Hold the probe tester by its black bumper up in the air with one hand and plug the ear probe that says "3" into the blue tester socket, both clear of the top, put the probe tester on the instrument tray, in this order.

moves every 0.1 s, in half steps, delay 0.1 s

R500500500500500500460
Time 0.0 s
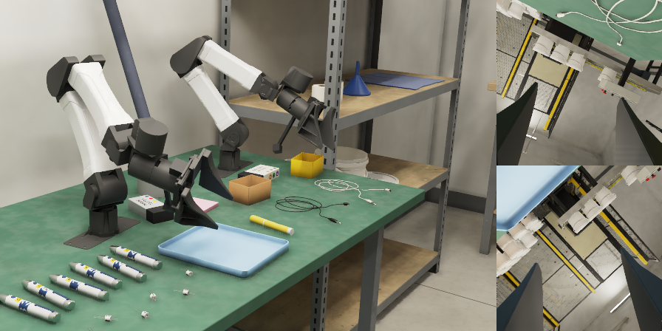C516 R492616580594527481531447579075 L558616717573538443551525582075

R498502499500500503460 L482500487503502502500
R494506495501502508464 L456502465508506503500
R493510492501504513500 L434502444512510504500
R491510488498504516500 L422504430515512506500
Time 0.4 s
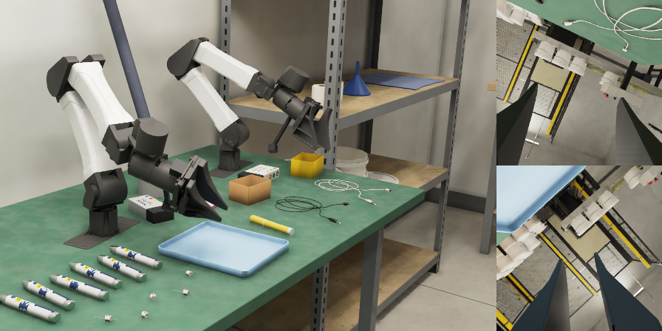C516 R492617580593532480535448578028 L551616710570541442554522581075

R491510486498506516500 L418504425517510507500
R491508488500504517500 L421498422515510506500
R487510488500504517500 L422492423512510504500
R487510488501504516500 L424490422512510504500
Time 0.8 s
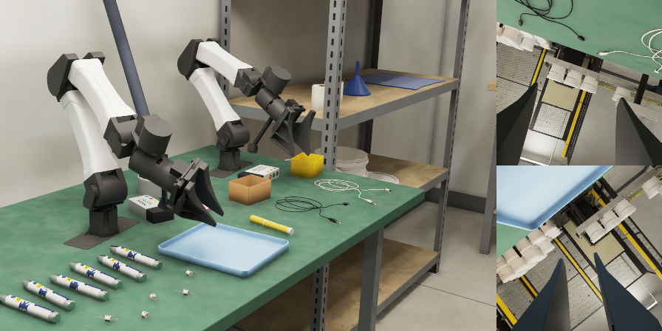C516 R489619577588542477543453577028 L535616695564550442559517579075

R487512488501504516500 L422494423512510504500
R485510487501504516500 L418496420512510504500
R485508487500504517500 L414498422512510504500
R487508488500504517500 L414494425512510504500
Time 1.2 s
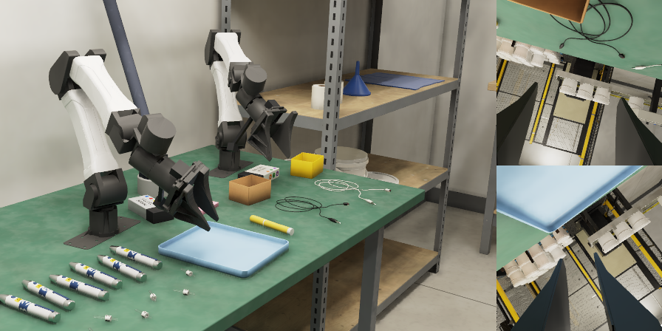C516 R487621575582551475549458576028 L519615679559557442563513576075

R486508485500506517500 L412496428512510504500
R485510487500506517500 L412500428512508504500
R483510485500506517500 L412504431512508504500
R483512485501504518500 L411506432512508504500
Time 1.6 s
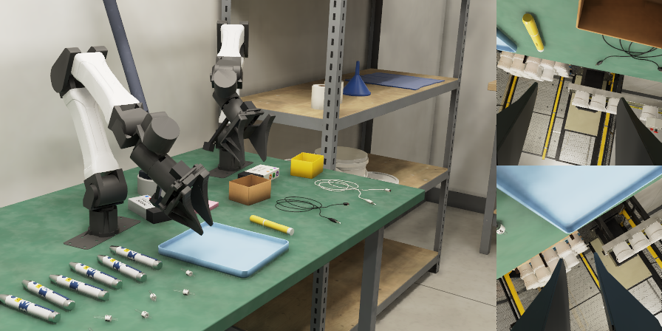C516 R484623572574561472557464574028 L501615664553563443568509573075

R485512487501504518500 L409508435512508504500
R485512487500504520500 L405512437512508504500
R482512484500506520500 L401518439512508501500
R483514483499506522500 L401522442512508501500
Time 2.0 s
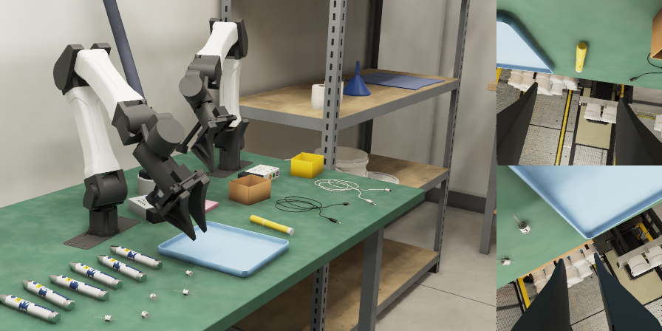C516 R481626569565570470563472572028 L483617651548568445571506570075

R482516484499506524500 L402526448512508504500
R482518484500506527500 L401528452512508504500
R482520484502508528500 L402538458512508504500
R483524485500508530500 L408548463512508504500
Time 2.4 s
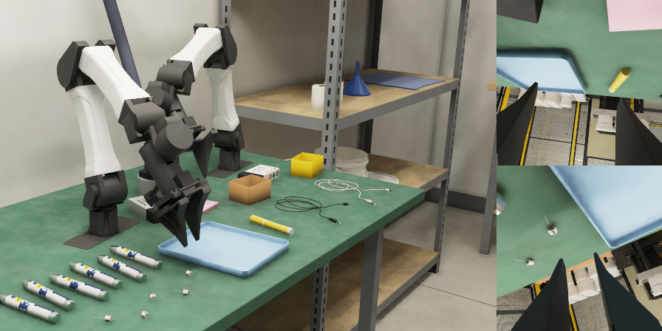C516 R477629566550580467571484569028 L463622641543573447575503566075

R485526489501508533500 L427552474512508504500
R488528493501508533500 L449548485510508503500
R491522496501506526500 L472534494
L487518498504502501500
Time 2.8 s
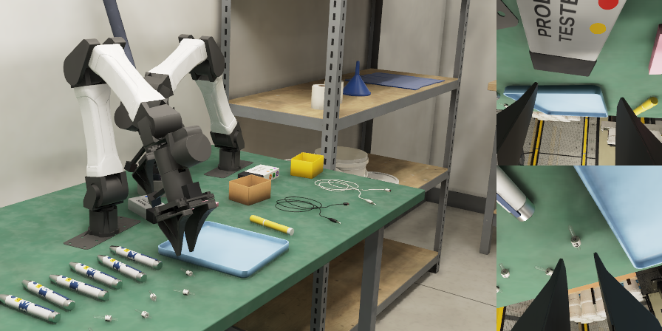C516 R475635564531588465576499565028 L453631637540577450578500563075

hold
hold
R502500501 L496504499499500502500
R502508497500498500500 L497506490490496510500
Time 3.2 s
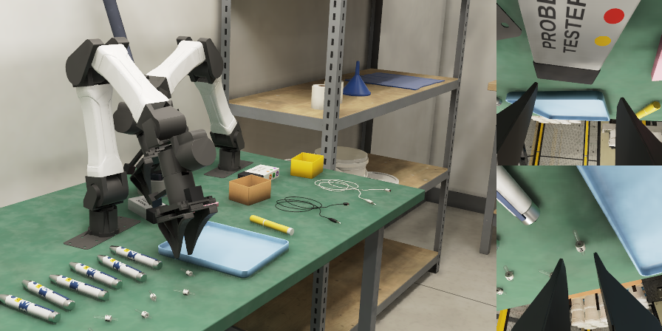C516 R475635564530589465576500565028 L453631637540577450578500563075

R505516494501496496500 L497510483482490521500
R505522494500492493500 L495512484478482526500
R502524494499492494500 L497512483477476525500
R501522496499494494500 L498516489478472523500
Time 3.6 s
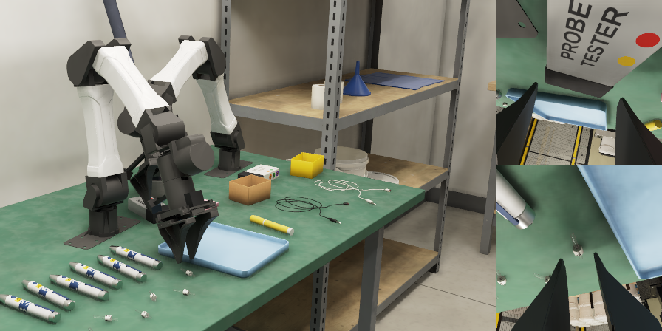C516 R475638563535588466573497568028 L452634634534576444569520569075

R502520497 L502518497481474519500
R501520498 L508516503491480508500
R501520498 L517510507500488500500
R500518500 L523506512508494493500
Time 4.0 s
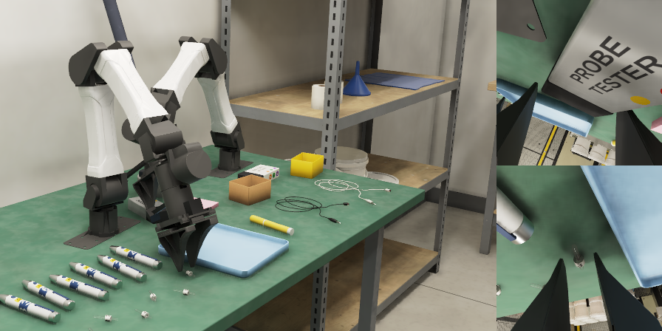C516 R476642562536587466573496569028 L453638634536575444557529576075

R500514500 L526506519511496488500
L529506524514496488500
L528506523514496488500
L520508517514498488500
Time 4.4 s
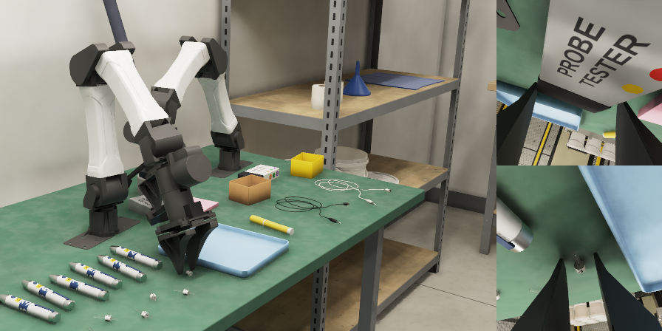C516 R476643562536587466573496569028 L457638638542576450557520579075

R497510500 L509512512515498489500
L505514504514498491500
L503516502512500491500
L502512504508500493500
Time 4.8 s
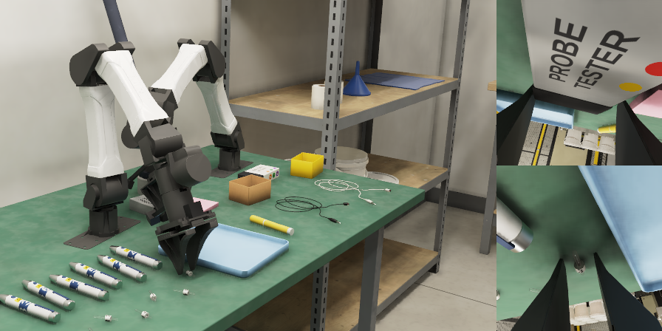C516 R476643562537587466573496569028 L458640638547577456558511581075

hold
hold
hold
R501508496500498500500 L495502504
R504506491 L490500507
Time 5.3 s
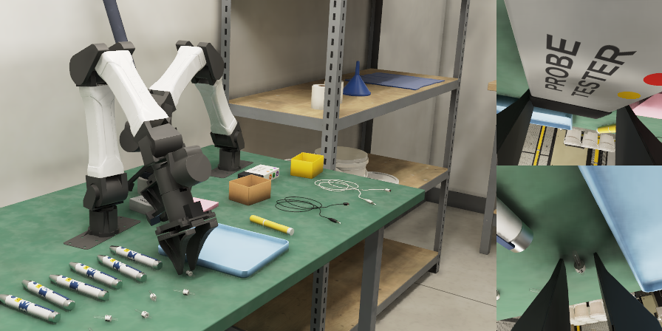C516 R476643562537587466573496569028 L458640639548577457558509581075

L492500507
R504506491498500499500
L500502500
R504506491497500498472 L500502500501500498460
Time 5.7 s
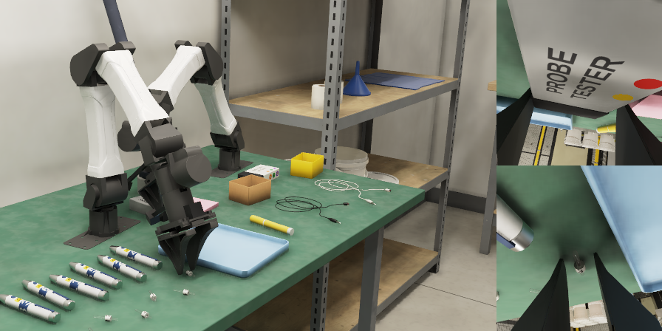C516 R476643562537587467572496569028 L457640640548577457558509581075

L500500500501500498460
R505506494498500499500 L500500500501500498460
L502502501500500500490
L499502502500500500490
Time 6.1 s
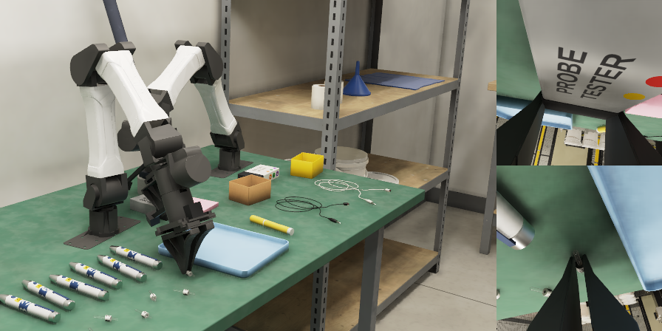C516 R476643562537587466572496569008 L457640640548577458558508581056

L496502502500500500490
hold
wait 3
R503500500 L510482500502494507500
R503494500 L524464498504488515500
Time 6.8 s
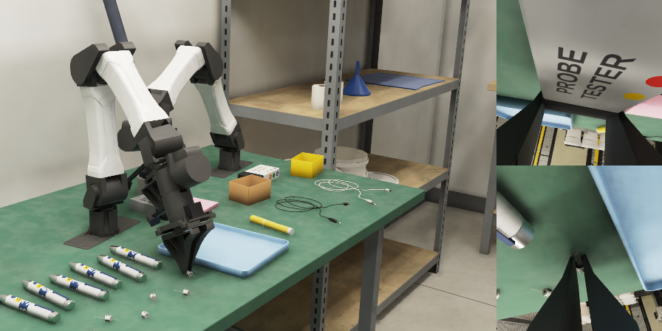C516 R476642562537587466572496569008 L457639640548577458557509581056

R501490498 L530452492503478530500
R501486498 L535450483502468541500
R503480502 L541450478499464549500
R505476506 L548454475498462550500
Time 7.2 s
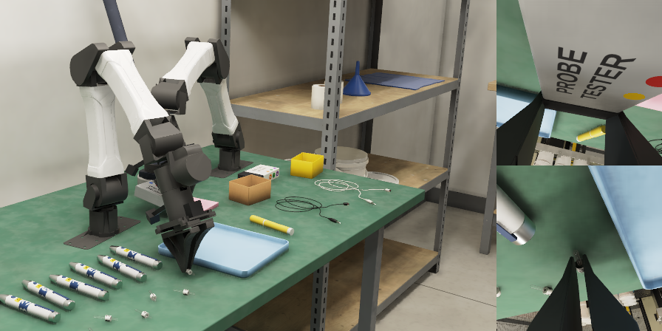C516 R476641562536587467572496569008 L465633638534589471537516591056

R505476511 L558460475498462550500
R504476518 L566464471495462551500
R505474524504500495500 L575464468493462550500
R507470528505500489500 L579462466492462548500
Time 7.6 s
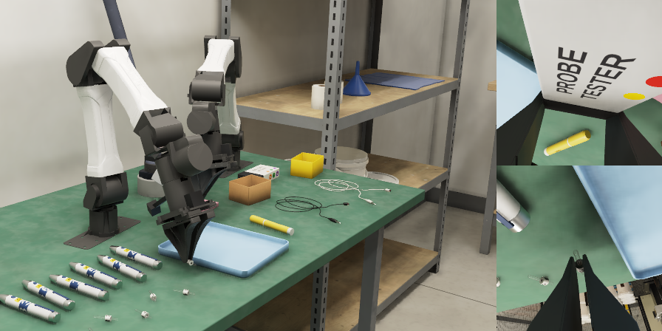C516 R477636565538587468572494569008 L478629634509597476505523597056

R510464537509500484500 L583462462489464549500
R515458551510500483500 L587470459487466548500
R516454569513500479500 L592478459488468546500
R518452580514500478500 L592480463489470542500
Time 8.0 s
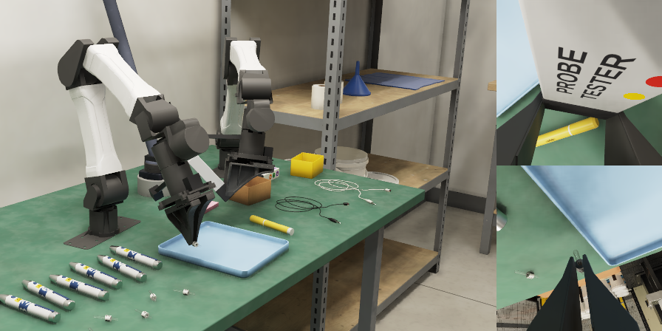C516 R479628575548584473571481568008 L495624627485594469474526593056

R521452590515500479500 L586478467488474536500
R525456595515500479500 L577476470489478529500
R529458596517500477500 L567476472489482525500
R533458594517500477500 L558476475489484522500
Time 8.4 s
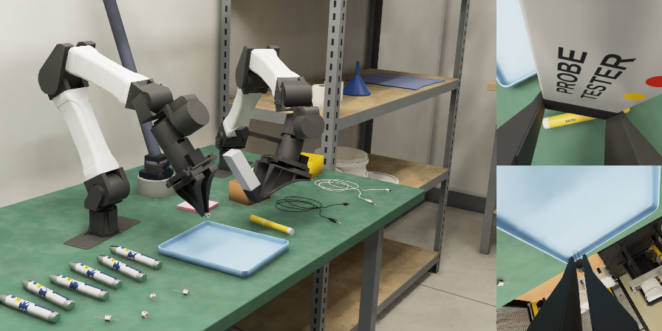C516 R485619593561577482566463565008 L512622621473588461455524586056

R539456593514500478500 L547478477490488520500
R541456592514500478500 L538482478491490518500
R545454588515500476500 L534482480491492516500
R551454587516500475500 L532482484492492514500
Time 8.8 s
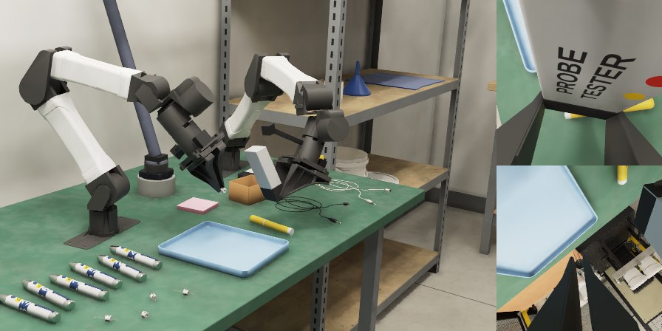C516 R493610611572569489560447560008 L520620618467583455446523581056

R553450586517500470500 L528480486492492511500
R555448587519500467500 L525478486492494511500
R556452579522498464500 L521478488493496510500
R554460569523498465500 L518478489493496510500
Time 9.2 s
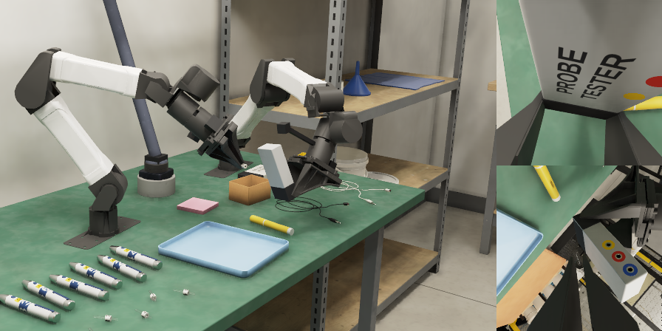C516 R504600628585552497546428552008 L526618616465580451441521578056

R540474547521498468500 L513482492494496508500
R526484522517500473500 L509484492
R511494508512500484500
L499484494495500504500
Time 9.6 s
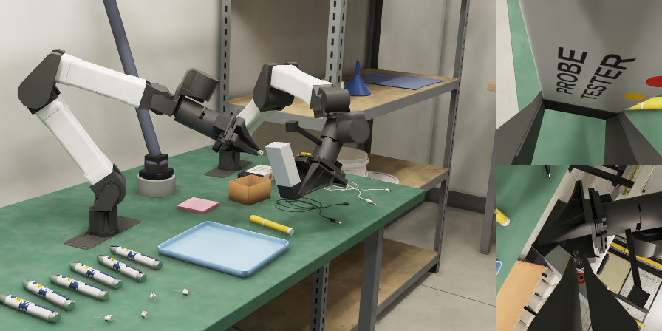C516 R510597634593536502532415543008 L528618615464579450439521577056

R502496501
hold
hold
R503490492
R505484484502500501500
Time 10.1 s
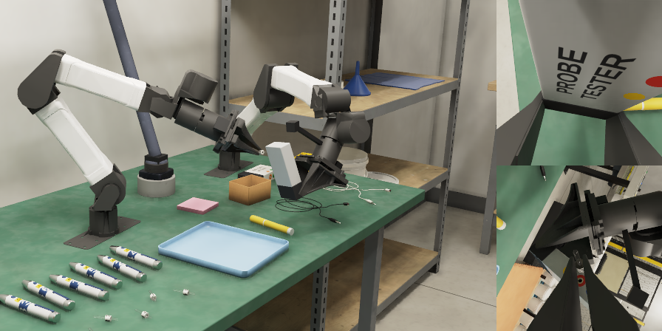C516 R510596633593536503531415542008 L528618615464579450439521577056

R507480480
R507482483503500502500
R509490484
R509494487
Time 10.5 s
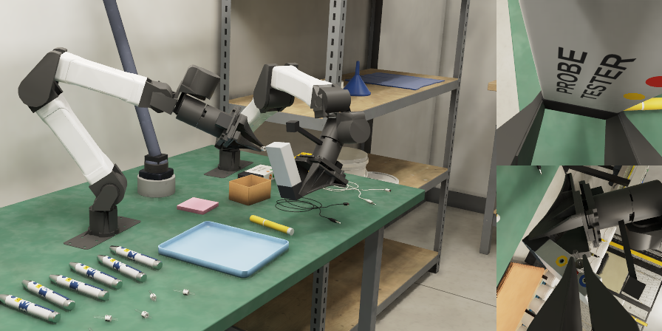C516 R511594630593537503532415541008 L528618615464579450439521577056

R508498493
hold
hold
hold
R501492496498500499500
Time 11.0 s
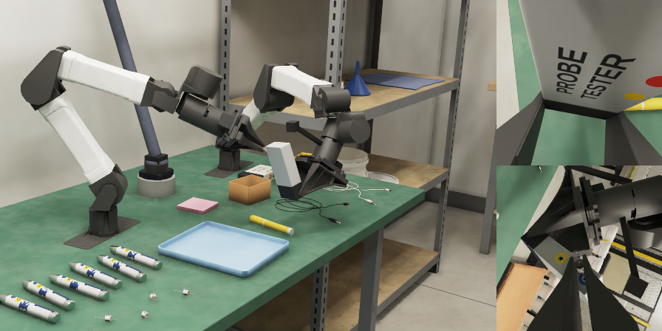C516 R512594629593537503533415541008 L528618615464579450439521577056

R498490493497502498500
R500492493
R503494492
R505494494
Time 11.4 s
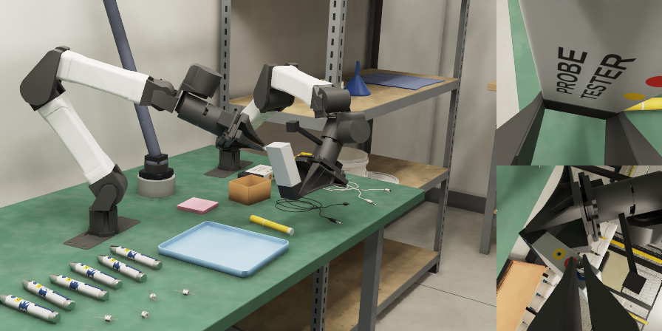C516 R512593628593537502533415542008 L528618615464579450439521577056

R504494491 L498488499
R507492488500502497500 L494488501496502505500
R508488486498506496500 L489488502496504505500
R509488484
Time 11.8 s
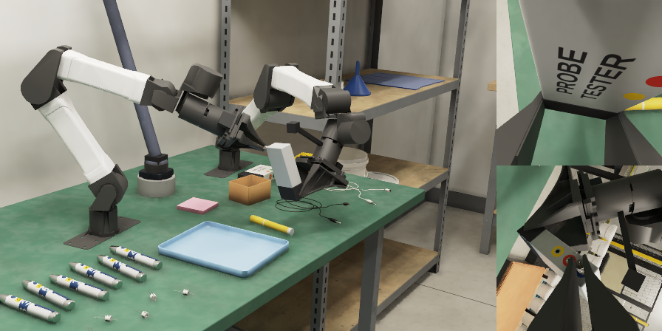C516 R513593627593537502533415542008 L528618615463578450439521577056

R508488486
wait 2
R509490487
R511492488
R511494488
hold
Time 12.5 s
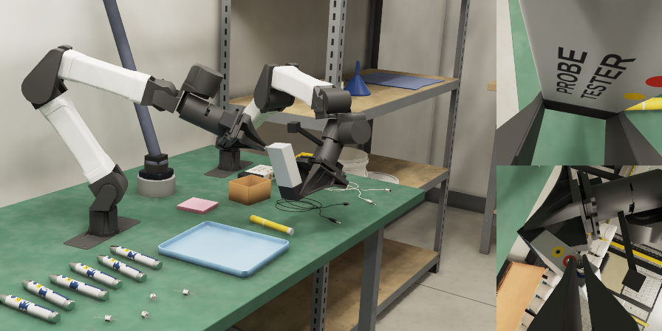C516 R513593627593537503532415542008 L528618615464579450439520576056

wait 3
R507492488
hold
R507494488
R508498489
R510498490
hold
hold
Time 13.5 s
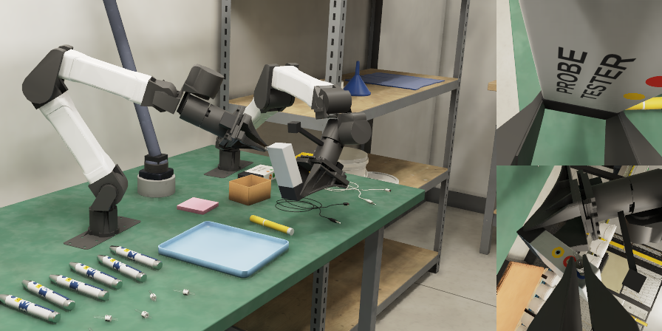C516 R513593627593536502532415542008 L528618615464579450439520576056

hold
R511486475498510493500 L482488507498508503500
R518474461495516489500 L473490513498512503500
R525464446495522486500 L468492516499516504500
R531450431493528482500 L460494520500522503500
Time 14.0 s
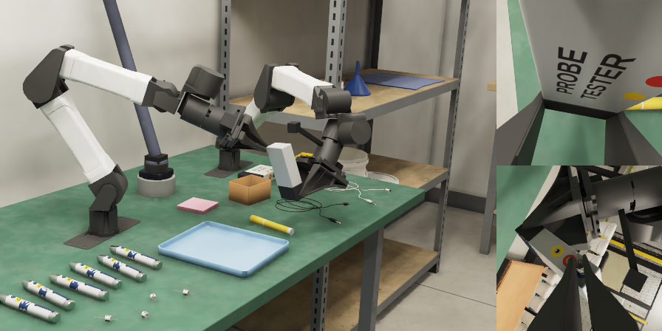C516 R514593626593536501533415542008 L527618615462578451439520577056

R535434414491536476500 L451492526500526503500
R538424401488542472500 L441496533502530504500
R535422402487544471500 L437500535502532504500
L437498535
